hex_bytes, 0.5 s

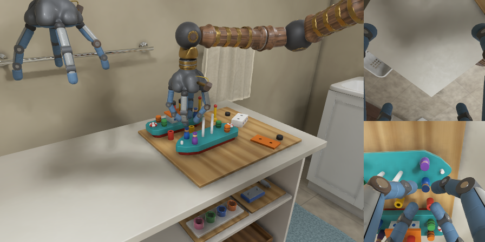R 20 366 830, 0 100 0, -98 0 20, 40, tips 0 -30 179, 29 0 179, 0 29 179, -29 0 179. L -317 153 680, 0 100 0, 85 0 53, 195, tips 0 110 179, 110 0 179, 0 -110 179, -110 0 179. Camera 501, 0 42 91, 100 0 0

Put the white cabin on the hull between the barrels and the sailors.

5B463C5767F47F467592B80073A8008C18008018008C37FD7318007FD8018047FE800800800000800800800800800800800800800800800800
